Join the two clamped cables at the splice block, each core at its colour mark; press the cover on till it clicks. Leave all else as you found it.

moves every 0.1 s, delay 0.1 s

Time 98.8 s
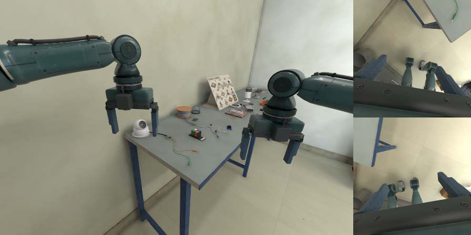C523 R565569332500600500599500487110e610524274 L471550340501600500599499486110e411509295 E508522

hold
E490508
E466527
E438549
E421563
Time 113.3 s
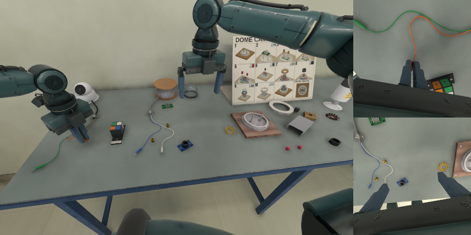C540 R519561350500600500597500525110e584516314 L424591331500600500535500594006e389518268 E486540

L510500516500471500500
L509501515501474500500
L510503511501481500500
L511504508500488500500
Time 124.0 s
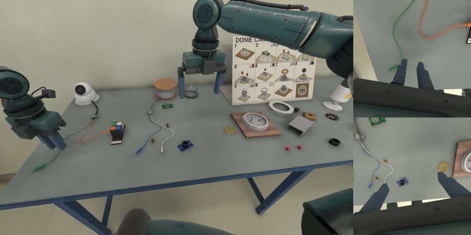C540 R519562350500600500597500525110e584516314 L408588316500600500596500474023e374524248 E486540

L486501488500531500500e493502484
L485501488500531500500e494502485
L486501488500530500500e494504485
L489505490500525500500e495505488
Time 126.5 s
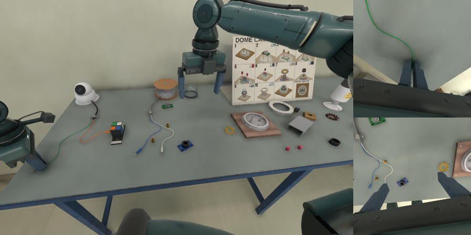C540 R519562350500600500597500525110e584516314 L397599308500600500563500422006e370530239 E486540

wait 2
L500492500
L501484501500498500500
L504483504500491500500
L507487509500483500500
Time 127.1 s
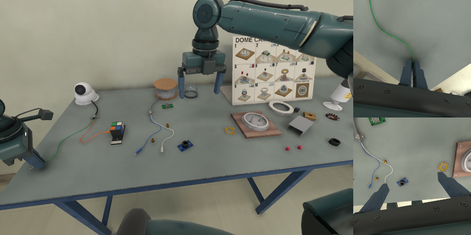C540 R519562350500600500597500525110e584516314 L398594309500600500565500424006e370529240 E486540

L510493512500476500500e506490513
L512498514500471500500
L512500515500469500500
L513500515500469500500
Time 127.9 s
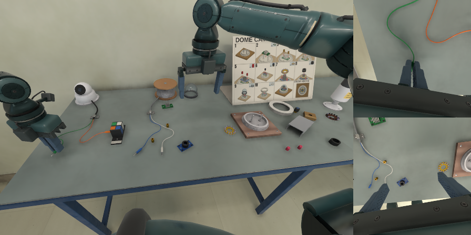C540 R519561350500600500597500525110e584516314 L408591321500600500600500500006e377524254 E486540

L512500515500468500500e510496515
L512500515501469500500e510497515
L513500515501469500500e511497515
L513500514500469500500e512498516
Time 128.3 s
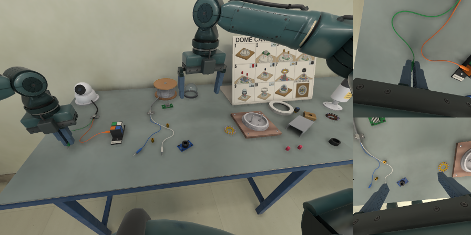C540 R519561350500600500597500525110e584516314 L413591327500600500589500546006e382523261 E486540

L512500514500469500500e512498515
L512500515501469500500e513497515
L513500515501469500500
L512500515500469500500
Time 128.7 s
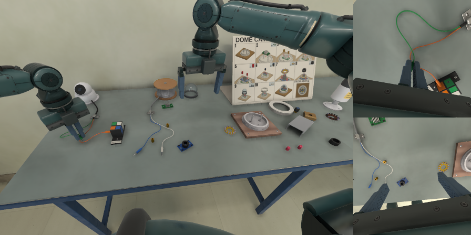C540 R519561350500600500597500525110e584516314 L419591334500600500558500582006e388521268 E486540

L512500515500469500500
L512500514500469501500
L512500514501470501500e515496513
L511501513501473500500
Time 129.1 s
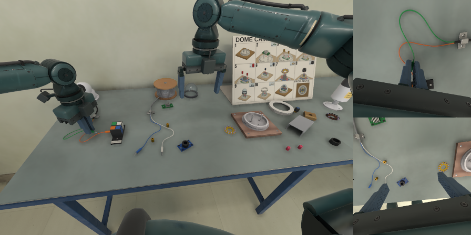C540 R519561350500600500597500525110e584516314 L425591340500600500514500599006e394521274 E486540

L511502510500480500500
L512504506500488500500
L511504504500494500500
L509503502
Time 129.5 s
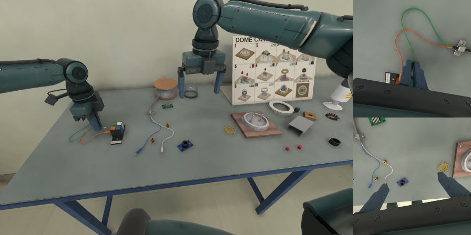C540 R519561350500600500597500525110e584516314 L430593344500600500487500599006e398522278 E486540

L506501501
hold
hold
hold
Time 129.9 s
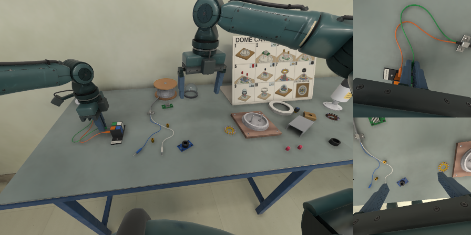C540 R519561350500600500597500525110e584516314 L432593345500600500487500599006e399522279 E486540

hold
hold
L499500500
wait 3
L501500500
L504501500
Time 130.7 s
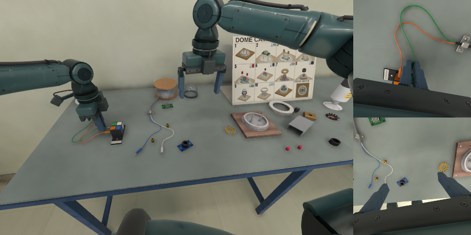C540 R519561350500600500597500525110e584516314 L431593345500600500487500599006e399522279 E486540

L506501500
L506500500
L506500501500499499500
L506500501
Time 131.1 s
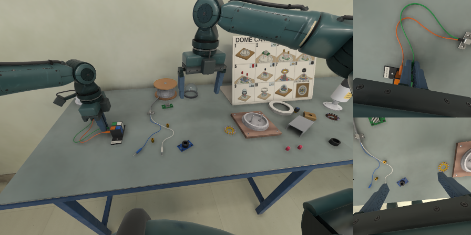C540 R519561350500600500597500525110e584516314 L434593345501600500486500599006e400522279 E486540

L506501501500500499500
L507501501
L509501501
L510500501
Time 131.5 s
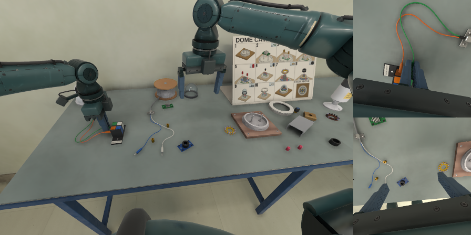C540 R519561351500600500597500525110e584516314 L436593345501600500486500599006e401522280 E486540

L510501501
L512501501
L514501501
L514501501
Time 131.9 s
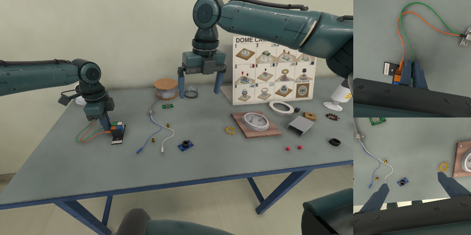C540 R520561351500600500597500525110e584516314 L437593345499600499485500599006e403522281 E486540

hold
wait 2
L507501501
L503501500e498499498
L501501500e498498498
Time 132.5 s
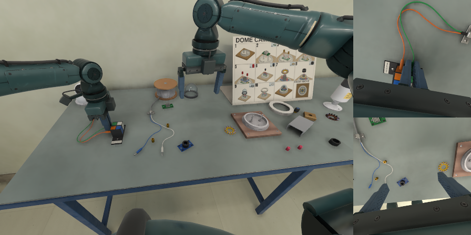C540 R520561351500600500597500525110e584516314 L437593345500600499486501599006e402522281 E486540

L499501499
hold
hold
R495504495500501500460 L500500500500500500510
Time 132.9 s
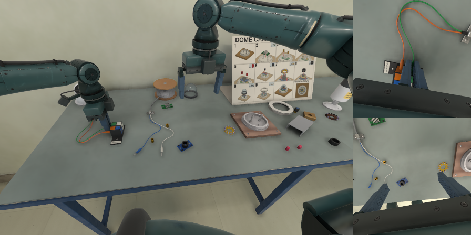C540 R519561350500600500597500525110e584516314 L437593345502600500486500599006e402522280 E486540

R488509490500502500460 L501500500500500500508
R480515483500503500460
R474520477500504500460 L500500500
R470524473500505500460 L499499500
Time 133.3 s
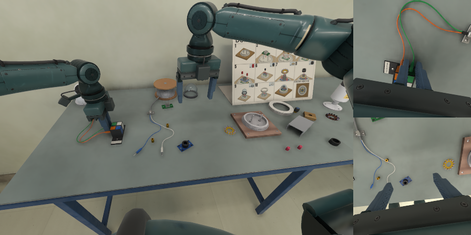C540 R515565346500600500598500522086e582517315 L437593345502600500486500599016e402522280 E486540

R467527471500506500460 L498497499
R466527470500506500460e476504508 L495491499500500501500
R468526471500505500464e475503507 L492485499
R473524476500504500500e478505506 L484481495500500501500
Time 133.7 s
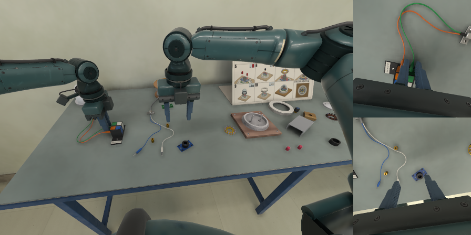C540 R499578332500600500599500513046e570520319 L435591345501600500486500599014e401520279 E486540

R479524481500503501500e481507505 L476479491
R486524488500502501500 L467478487
R493524494 L461478484
R497521498500501500500 L457478482e477491474
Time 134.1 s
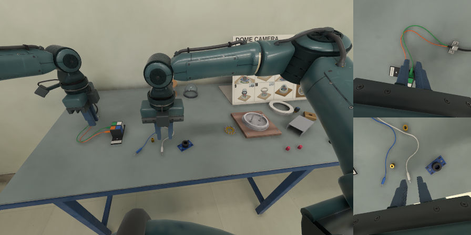C540 R491588325500600500600500509023e564524321 L424581340500600500486500599014e392516270 E486540

R499516500 L458479482e479493474
R500509500 L462480484e483495477
R501503500 L467483486e487496481
L476488490499500500500
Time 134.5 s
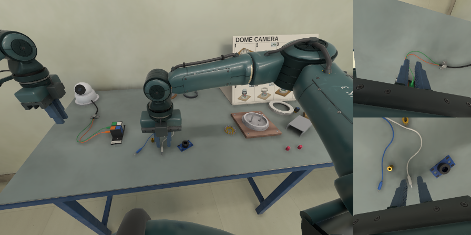C540 R490594324500600500600500508023e564526322 L406572333500600501486499599014e384513259 E486540

L484492494
L493496497
hold
L500500500
